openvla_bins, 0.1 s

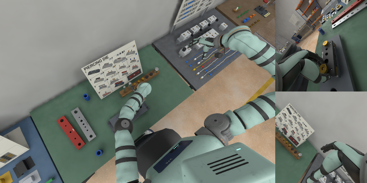R 318 -214 691, -8 36 93, -61 -76 24, 81, tips 13 -10 103, 20 89 104, 5 90 105. L -17 125 928, -9 35 93, 31 -88 36, 32, tips 13 -17 105, 20 -61 106, 5 -62 105. Base. Camera 1844, 8 -36 -93

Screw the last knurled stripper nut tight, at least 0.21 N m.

128 128 128 128 128 128 255 128 128 128 128 128 128 128 128 128 128 128 128 132 116 93 109 128 128 128 128 128 128 128 128 128 128 128 128
